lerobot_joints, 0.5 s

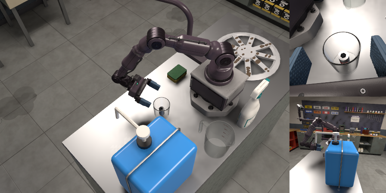R joints 41 62 -4 86 26 103 11, 269 -158 1034, -34 89 -31, 93 36 0, 94. Camera 767 400 2084, -36 -45 -82, -72 69 -6
{"j1.pos": 41.0, "j2.pos": 62.5, "j3.pos": -4.2, "j4.pos": 85.5, "j5.pos": 26.4, "j6.pos": 102.5, "j7.pos": 11.0, "grip.pos": 100}

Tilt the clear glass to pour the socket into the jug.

{"j1.pos": 40.6, "j2.pos": 68.4, "j3.pos": -3.8, "j4.pos": 83.4, "j5.pos": 26.8, "j6.pos": 98.8, "j7.pos": 9.8, "grip.pos": 100}
